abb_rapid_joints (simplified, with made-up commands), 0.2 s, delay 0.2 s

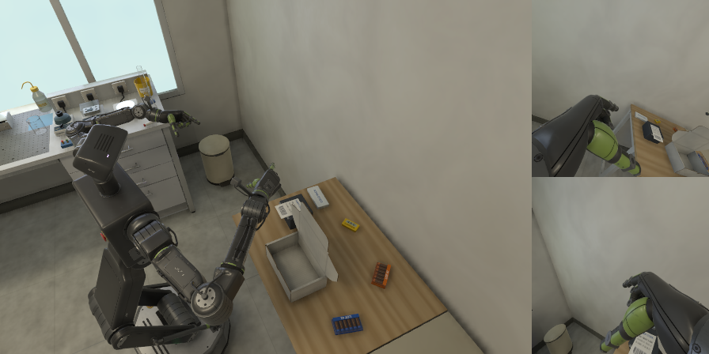R joints 4 95 8 121 109 -20 43, 467 -247 1233, 30 78 -55, 93 -11 36, 72, tips 15 -12 123, 15 105 124, 6 44 75, -10 40 66, -21 39 60. L joints 17 87 -6 120 118 -34 49, 442 232 1198, 8 -90 -42, -100 -9 0, 71, tips 15 12 123, 15 -104 124, 6 -44 74, -10 -40 66, -22 -39 59. Torso joints 461. Base. Camera -52 -949 2106, 43 56 -71, 76 -65 -5
T_ROB_R: MoveAbsJ [3.7,95.3,7.7,121.4,108.5,-19.7,42.5], v10, fine, tool0;
T_ROB_R: g_MoveTo 71.8;
T_ROB_R: Set_thumb [15.1,-12.3,123.0];
T_ROB_R: Set_index [15.0,105.4,123.7];
T_ROB_R: Set_middle [6.0,43.7,74.5];
T_ROB_R: Set_ring [-9.7,40.4,65.9];
T_ROB_R: Set_little [-21.5,39.0,59.7];
T_ROB_L: MoveAbsJ [17.5,87.2,-6.0,120.1,117.9,-33.9,49.1], v10, fine, tool0;
T_ROB_L: g_MoveTo 71.0;
T_ROB_L: Set_thumb [15.1,12.3,123.0];
T_ROB_L: Set_index [15.2,-103.6,124.4];
T_ROB_L: Set_middle [6.0,-43.8,74.4];
T_ROB_L: Set_ring [-9.8,-40.1,66.3];
T_ROB_L: Set_little [-21.5,-38.8,59.4];
Set_torso [461.3];
Set_base [0.0,0.0,0.0];

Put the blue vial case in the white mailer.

T_ROB_R: MoveAbsJ [3.5,93.3,6.2,120.0,122.0,-26.6,41.8], v80, fine, tool0;
T_ROB_R: g_MoveTo 72.2;
T_ROB_R: Set_thumb [14.9,-12.0,123.1];
T_ROB_R: Set_index [14.9,105.7,124.2];
T_ROB_R: Set_middle [6.0,43.7,74.4];
T_ROB_R: Set_ring [-9.8,39.7,66.5];
T_ROB_R: Set_little [-21.3,38.5,59.4];
T_ROB_L: g_MoveTo 71.2;
T_ROB_L: Set_thumb [15.0,12.0,123.1];
T_ROB_L: Set_index [15.1,-105.7,124.2];
T_ROB_L: Set_middle [6.0,-43.8,74.3];
T_ROB_L: Set_ring [-9.8,-40.4,66.4];
T_ROB_L: Set_little [-21.4,-38.7,59.3];
